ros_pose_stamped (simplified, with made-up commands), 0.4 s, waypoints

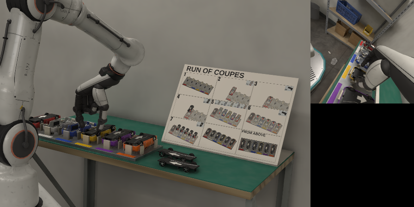R 408 274 61, 0 -1 -100, -46 89 -1, 32, tips 21 30 177, 22 104 178, 9 62 105, -14 57 94, -30 55 84. Base. Camera -260 -1224 497, 51 83 -21, 86 -51 5
pose: {position: {x: 0.4083, y: 0.2744, z: 0.0610}, orientation: {x: -0.235, y: 0.972, z: -0.004, w: 0.000}}
gripper: {position: 0.0316}
thumb: {thumb_x: 0.0208, thumb_y: 0.0297, thumb_z: 0.1765}
index: {index_x: 0.0217, index_y: 0.1036, index_z: 0.1781}
middle: {middle_x: 0.0093, middle_y: 0.0616, middle_z: 0.1049}
ring: {ring_x: -0.0139, ring_y: 0.0571, ring_z: 0.0938}
little: {little_x: -0.0301, little_y: 0.0553, little_z: 0.0845}
base: {forward: 0.0000, left: 0.0000, turn_left: 0.000}

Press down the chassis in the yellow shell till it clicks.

pose: {position: {x: 0.4119, y: 0.2669, z: 0.0566}, orientation: {x: -0.234, y: 0.972, z: -0.003, w: -0.001}}
gripper: {position: 0.0315}
thumb: {thumb_x: 0.0209, thumb_y: 0.0297, thumb_z: 0.1765}
index: {index_x: 0.0216, index_y: 0.1043, index_z: 0.1783}
middle: {middle_x: 0.0093, middle_y: 0.0613, middle_z: 0.1046}
ring: {ring_x: -0.0139, ring_y: 0.0571, ring_z: 0.0935}
little: {little_x: -0.0301, little_y: 0.0558, little_z: 0.0839}
base: {forward: 0.0001, left: 0.0000, turn_left: 0.000}
